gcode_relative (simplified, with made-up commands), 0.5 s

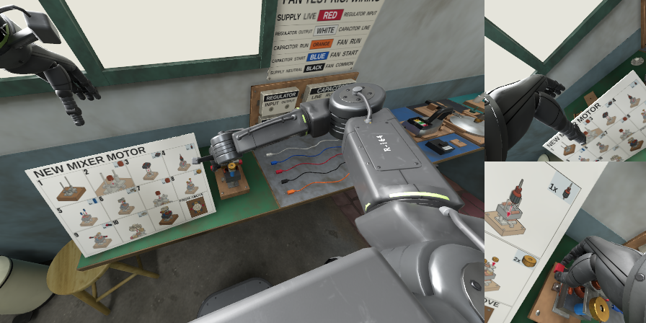R 522 -40 928, 1 17 -99, 100 -6 0, 5, tips 14 26 104, 14 50 106, 5 37 54, -8 36 48, -18 35 44. L 499 179 1218, 0 0 -100, -100 0 0, 81, tips 13 10 103, 18 -89 104, 3 -90 105, -11 -90 102, -24 -88 86. Base. Camera 129 -22 1385, 63 -20 -75, -31 -95 0

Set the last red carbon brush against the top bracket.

T1 G91 G1 X-0.8 Y5.4 Z1.5 A-3.4 B-1.8 C-2.7 S0.0
T1 M100 (thumb) -0.2 -1.4 0.8
T1 M100 (index) -0.6 1.0 -0.1
T1 M100 (middle) 0.1 1.0 -1.4
T1 M100 (ring) 0.2 0.9 -0.8
T2 G91 G1 X-0.1 Y-0.8 Z0.1
